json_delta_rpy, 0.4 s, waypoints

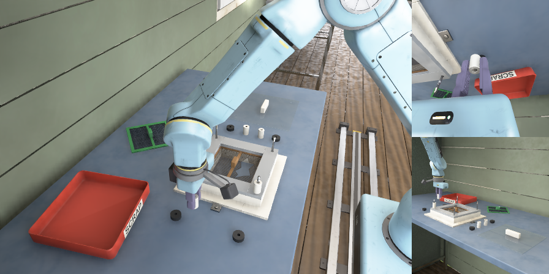R 540 134 83, -1 0 -100, 0 100 0, 18. Base. Camera 337 546 585, 31 -75 -58, -92 -38 0

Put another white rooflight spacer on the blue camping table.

{"arm": {"position": {"x": -1.3, "y": 2.3, "z": -58.2}, "rotation": {"roll": 0.2, "pitch": 0.0, "yaw": -0.1}, "grip": 0.00}, "base": {"forward": 0.0, "left": -0.1, "turn_left": 0.0}}
